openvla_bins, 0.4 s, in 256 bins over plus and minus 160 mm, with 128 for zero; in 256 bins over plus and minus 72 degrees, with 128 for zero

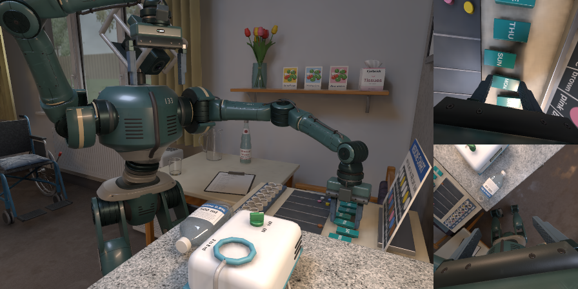R -138 -155 675, 0 97 23, -83 13 -54, 110. L 378 225 834, 0 97 23, 80 14 -58, 55. Base. Camera 1287, 0 -97 -23

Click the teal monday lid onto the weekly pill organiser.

128 128 128 128 128 128 255 122 100 132 128 127 128 101 128 128 128
